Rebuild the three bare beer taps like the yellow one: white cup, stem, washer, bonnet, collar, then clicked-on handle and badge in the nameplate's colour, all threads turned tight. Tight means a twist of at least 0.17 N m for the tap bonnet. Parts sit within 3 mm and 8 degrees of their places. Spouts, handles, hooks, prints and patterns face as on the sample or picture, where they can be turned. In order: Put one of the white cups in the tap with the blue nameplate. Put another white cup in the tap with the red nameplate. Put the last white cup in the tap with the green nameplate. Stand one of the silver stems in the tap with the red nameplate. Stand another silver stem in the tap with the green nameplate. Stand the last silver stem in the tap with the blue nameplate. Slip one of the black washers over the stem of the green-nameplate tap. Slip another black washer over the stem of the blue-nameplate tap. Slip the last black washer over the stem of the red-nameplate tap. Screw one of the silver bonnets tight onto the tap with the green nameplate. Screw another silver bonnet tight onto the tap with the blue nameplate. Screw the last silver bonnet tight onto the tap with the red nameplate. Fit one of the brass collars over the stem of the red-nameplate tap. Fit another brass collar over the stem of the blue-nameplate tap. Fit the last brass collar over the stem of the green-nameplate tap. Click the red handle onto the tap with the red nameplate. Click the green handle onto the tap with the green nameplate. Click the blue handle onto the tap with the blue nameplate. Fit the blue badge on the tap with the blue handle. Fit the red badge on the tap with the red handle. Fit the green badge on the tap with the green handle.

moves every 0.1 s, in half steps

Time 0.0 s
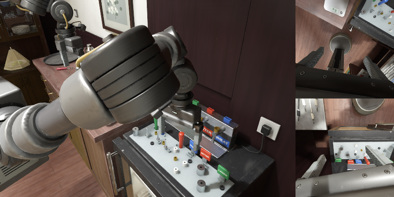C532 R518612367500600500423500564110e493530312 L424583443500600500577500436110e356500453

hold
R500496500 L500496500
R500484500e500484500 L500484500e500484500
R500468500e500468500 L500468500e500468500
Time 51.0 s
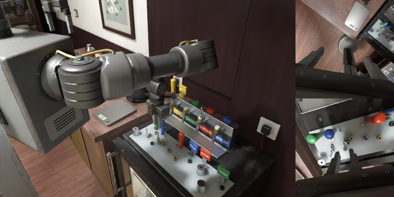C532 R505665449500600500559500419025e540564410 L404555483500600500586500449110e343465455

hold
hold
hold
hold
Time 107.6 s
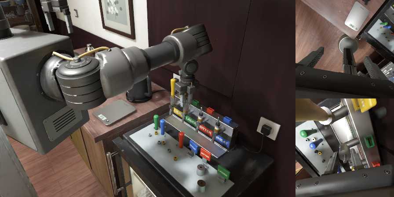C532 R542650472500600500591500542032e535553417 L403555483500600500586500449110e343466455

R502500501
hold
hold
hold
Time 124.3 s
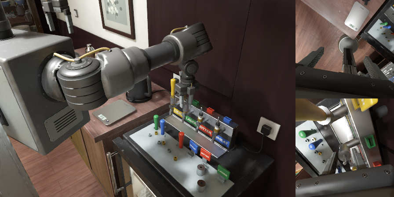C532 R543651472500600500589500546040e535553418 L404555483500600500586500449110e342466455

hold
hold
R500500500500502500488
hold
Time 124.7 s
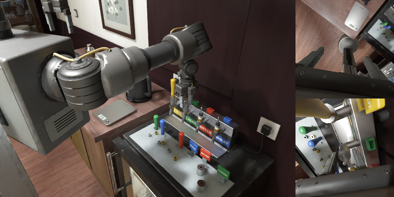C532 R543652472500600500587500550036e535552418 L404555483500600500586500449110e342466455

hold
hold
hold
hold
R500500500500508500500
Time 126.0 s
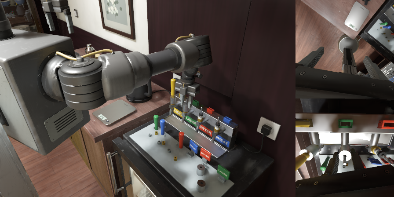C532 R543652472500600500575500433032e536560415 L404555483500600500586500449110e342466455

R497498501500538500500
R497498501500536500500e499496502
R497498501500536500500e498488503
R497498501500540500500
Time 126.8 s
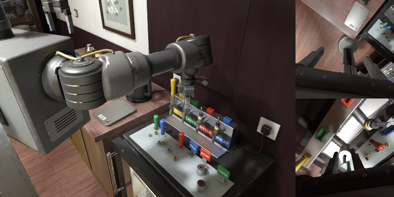C532 R543652471500600500493500400032e537560415 L404555483500600500586500449110e342466455

R496498502500578500500
R496498502500554500500e499496502
R498498503500540500500
R498498503500536500500
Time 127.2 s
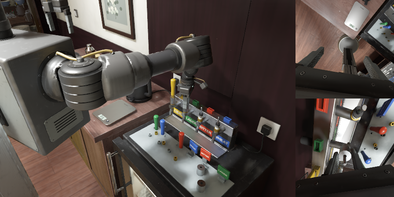C532 R543652471500600500455500411032e537560415 L404555483500600500586500449110e342466455

R498498503500536500500
R498498503500540500500e499500502
R498498503500564500500e498494503
R498498503500590500500e498494503
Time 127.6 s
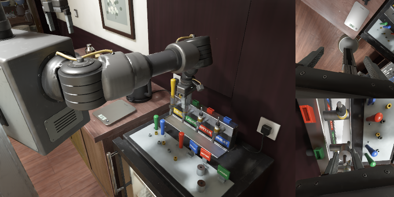C532 R543652471500600500424500435032e537560415 L404555483500600500586500449110e342466455

R498498503500606500500e498496503
R498498503500604500500e498494503 L499500502
R499498506500580500500
R500498504502554501500
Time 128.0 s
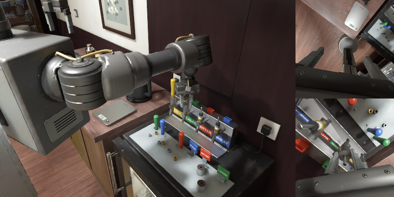C532 R543652471500600500400500494032e536560415 L404555483500600500586500449110e342466455

R500498504502540501500
R500498504502536501500e502494501
R500498504502534501500
R500498504502540501500
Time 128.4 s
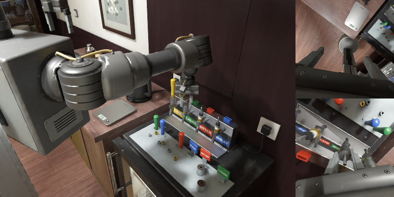C532 R542652471500600500402500521032e536560415 L404555483500600500586500449110e342466455

R500498504502566501500e502498501
R501498505502592501500
R501498505502606501500e501506498
R501498505502600501500
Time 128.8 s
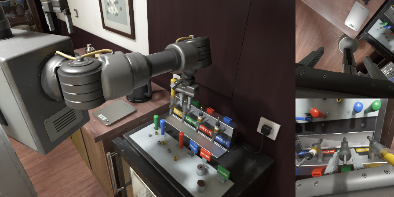C532 R542652471500600499434501576032e536561415 L404555483500600500586500449110e342466455

R501498505502564501500
R502498504502526501500
hold
hold
R500500500500500500500
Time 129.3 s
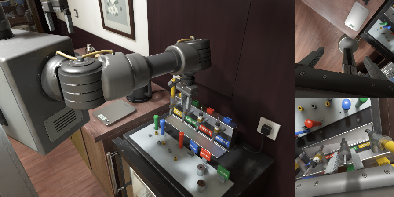C532 R542652471500600499451501587032e536562415 L404555483500600500586500449110e342466455

hold
hold
hold
R500500500500500500510
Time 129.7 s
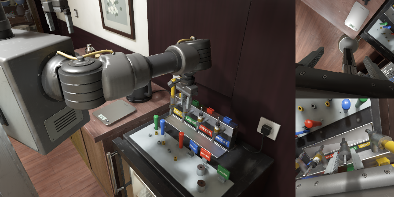C532 R542652471500600499451501587032e537562415 L404555483500600500586500449110e342466455

R500500500500500500508
hold
R500500500
R500500500500496500500
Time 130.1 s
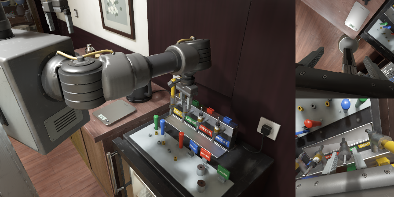C532 R542652471500600499451501587040e536563415 L404555483500600500586500449110e342466455

R502498501502464501500
R501498503502422501500
R501498503500398500500
R500498500501392498500e499476506
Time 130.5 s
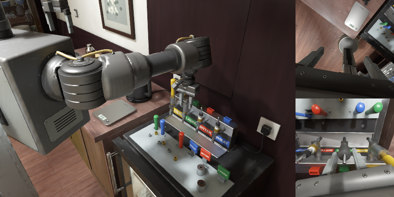C532 R542652472500600500417500556040e536561416 L404555483500600500586500449110e342466455

R500498500501392498500 Le500500500
R500498500500392500500e496472507
R500502500500392500500
R499496502500392500500
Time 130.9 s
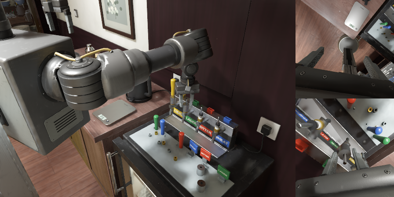C532 R543651472500600500402500482040e536555417 L404555483500600500586500449110e342466455

R498500499500390500500
R500498500500392500500
R501500498500392500500e499492502
R500500500501392498500e501500498
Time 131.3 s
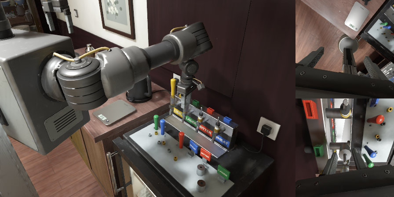C532 R542651472500600500444500417040e535552418 L404555483500600500586500449110e342466455

R500502500500392500500e500508500
R500500500500390500500
R500498500500390500500e499496502
R500498500501390498500e502504497
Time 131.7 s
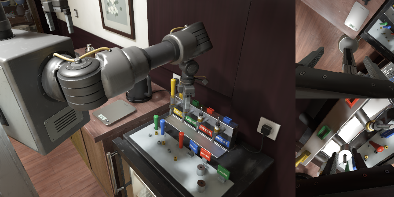C532 R543651472500600500518500402040e535552418 L404555483500600500586500449110e342466455

R500500500500392500500
R500500500500392500500e500502500
R500498500500390500500e503500499
R499500497500392500500e501500498
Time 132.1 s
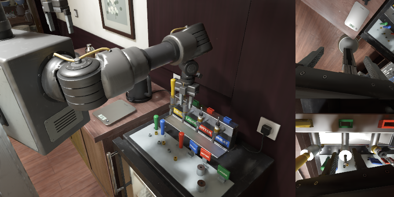C532 R543652472500600500583500444040e535553418 L404555483500600500586500449110e342466455

R500500500500392500500e502498501
R500500500500390500500e503504499
R500500500500390500500
R500500500500394500500e499494502
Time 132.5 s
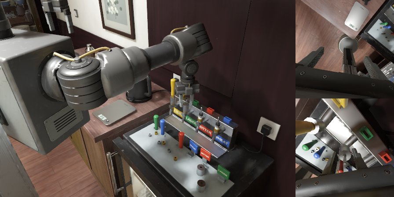C532 R543652472500600500598500519040e535552418 L404555483500600500586500449110e342466455

R499500502500426500500
R500500500
hold
R499500497500500500500
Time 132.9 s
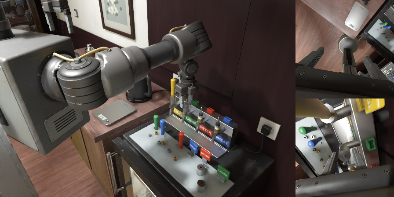C532 R543652472500600500587500549040e534552418 L404555483500600500586500449110e342466455

hold
R500498500500500500488
hold
hold
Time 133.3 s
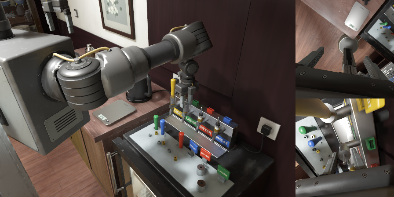C532 R542651472500600500587500550032e534552418 L404555483500600500586500449110e342466455

hold
hold
hold
R502500501500504500500
R502500501500536500500
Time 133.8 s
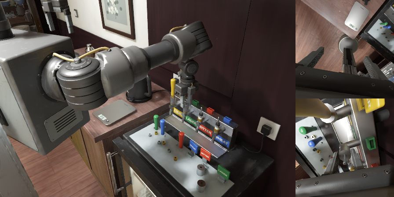C532 R542651472500600500588500547032e534552418 L404555483500600500586500449110e342466455

R502500501500578500500
R500500500500602500500
R500500500500606500500
R500500500500608500500
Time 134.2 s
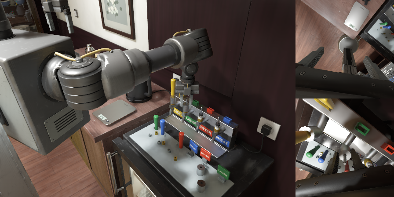C532 R543651472500600500597500477032e536556417 L404555483500600500586500449110e342466455

R499500502500608500500
R499500502500586500500
R499500502500558500500
R499500502500540500500
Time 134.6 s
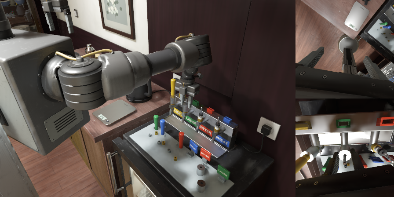C532 R543651472500600500571500429032e536560416 L404555483500600500586500449110e342466455

R499500502500536500500
R499500502500536500500
R499500502500538500500e499496502
R499500502500558500500
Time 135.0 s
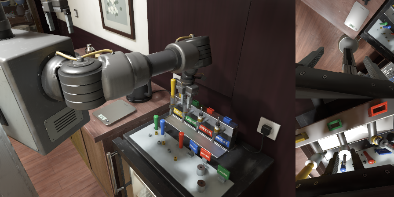C532 R543651471500600500548500412032e536560415 L404555483500600500586500449110e342466455

R499500502500586500500e498492499
R499500502500602500500
R499500502500606500500e500500500
R499500502500584500500
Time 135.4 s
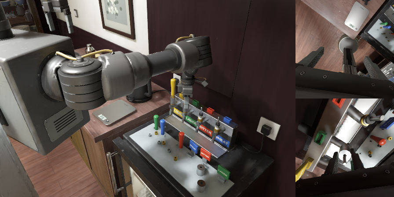C532 R543652471500600500479500402032e537560415 L404555483500600500586500449110e342466455

R498500503500558500500e498496503
R498500503500542500500
R498500503500536500500e498492503
R498500503500536500500
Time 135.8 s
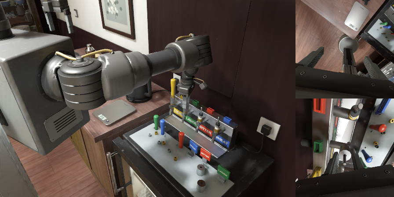C532 R543652471500600500450500413032e536560415 L404555483500600500586500449110e342466455

R498500503500538500500
R498500503500558500500e499500502
R498500503500586500500e497496501
R498500503500604500500
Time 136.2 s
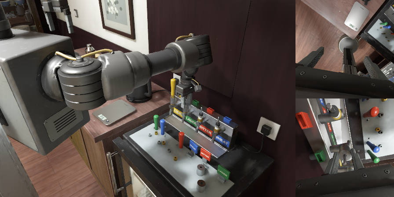C532 R543652471500600500415500447032e536560415 L404555483500600500586500449110e342466455

R498500503500608500500e499500502
R500500504500586500500
R500498504500556500500
R500498504500540500500
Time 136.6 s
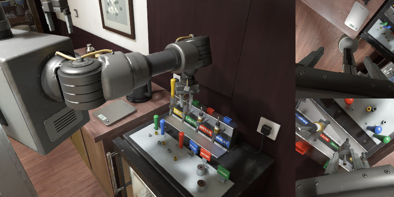C532 R542652471500600500400500500032e536561415 L404555483500600500586500449110e342466455

R500498504502536501500e502494501
R500498504502536501500
R500498504500538500500e498494503
R500498504502558501500
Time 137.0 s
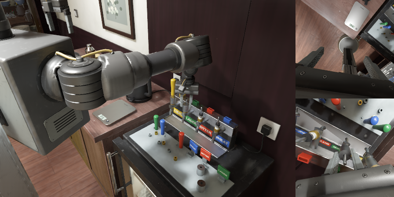C532 R542652471500600499404500528032e536560416 L404555483500600500586500449110e342466455

R500498504502586501500e501496498
R500498504502604501500
R500498504502606501500
R500498504502574501500
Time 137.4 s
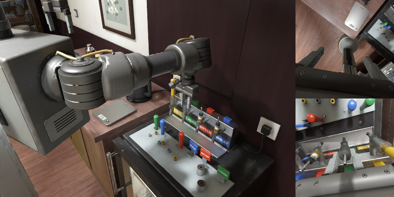C532 R542652471500600500445500583032e536562415 L404555483500600500586500449110e342466455

R501498503502532501500
hold
hold
R501498503500500500510
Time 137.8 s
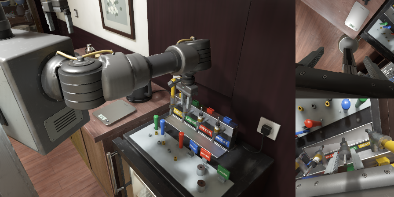C532 R542652471500600499451500587032e537563415 L404555483500600500586500449110e342466455

R501498503500498500508
hold
hold
R500500500500498500500
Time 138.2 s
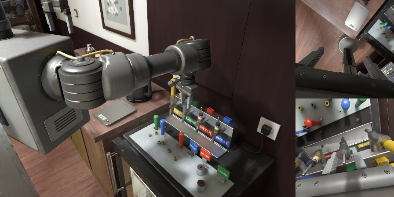C532 R542651472500600500450500587040e536562415 L404555483500600500586500449110e342466455

R500500500502462501500
R500500500502418501500e501478503
R501500498501390498500
R500498500501384498500
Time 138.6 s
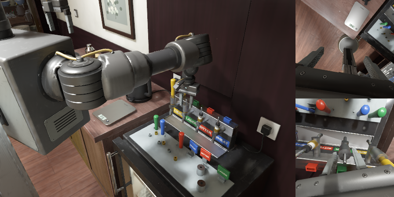C532 R543652472500600500410500545040e536559416 L404555483500600500586500449110e342466455

R497500501500384500500
R500500500500384500500
R500498500500384500500e495472509
R500498500500384500500
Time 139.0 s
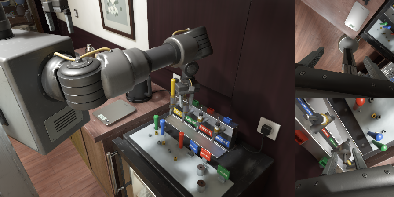C532 R543651472500600500407500463040e536555417 L404555483500600500586500449110e342466455

R500498500500386500500
R498500499500384500500e501492503
R500500500501384498500e501502498
R500502500501384498500e501504498
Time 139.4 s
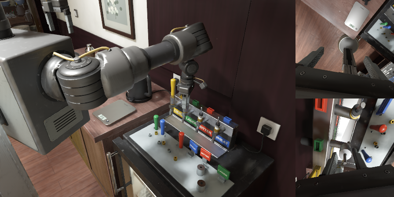C532 R542652472500600500465500406040e535552418 L404555483500600500586500449110e342466455

R500500500500384500500e503506499
R500498500500384500500
R501500498500384500500e499494502
R500498500500384500500e503502499
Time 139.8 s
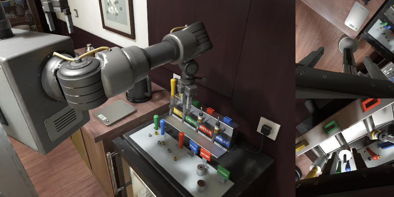C532 R543651472500600500546500411040e535552418 L404555483500600500586500449110e342466455

R498500499500384500500
R500500500500384500500e502500501
R500498500501384498500e501502498
R500502500500388500500e503506499
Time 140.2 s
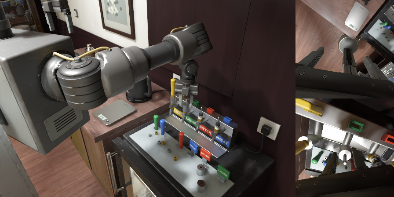C532 R542652472500600500597500474040e535552418 L404555483500600500586500449110e342466455

R500502500500422500500
R500498500500466500500
hold
R498500499500500500500
R500500500500500500488
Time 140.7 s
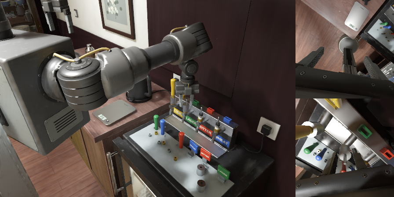C532 R542651472500600500600500499040e535552418 L404555483500600500586500449110e342466455

hold
hold
hold
hold
R500500500500502500500
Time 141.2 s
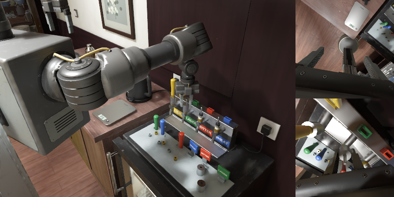C532 R542651472500600500600500499032e535552418 L404555483500600500586500449110e342466455

R500500500500504500500
R500500500500534500500
R500500500500570500500
R500500500500594500500
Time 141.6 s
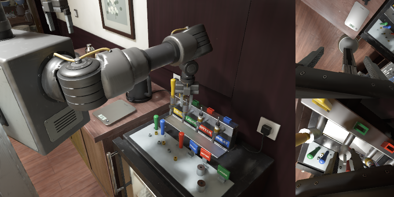C532 R543651472500600500597500475032e535554417 L404555483500600500586500449110e342466455

R500500500500600500500
R498500499500602500500
R497500501500600500500
R497500501500602500500
